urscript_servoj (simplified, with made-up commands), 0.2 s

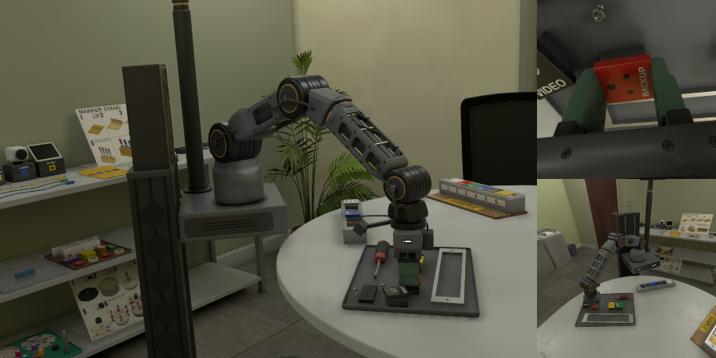R joints 57 61 66 0 53 -35, 378 -489 40, 1 0 -100, 38 93 0, 42. Torso joints 463. Base. Camera 11 -1572 483, 8 98 -20, 99 -10 -7
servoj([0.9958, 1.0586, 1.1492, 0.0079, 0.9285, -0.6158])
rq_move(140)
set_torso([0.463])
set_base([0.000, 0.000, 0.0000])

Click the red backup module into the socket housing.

servoj([0.9959, 1.0295, 1.1564, 0.0078, 0.9505, -0.6157])
rq_move(167)
set_base([0.000, 0.000, 0.0004])
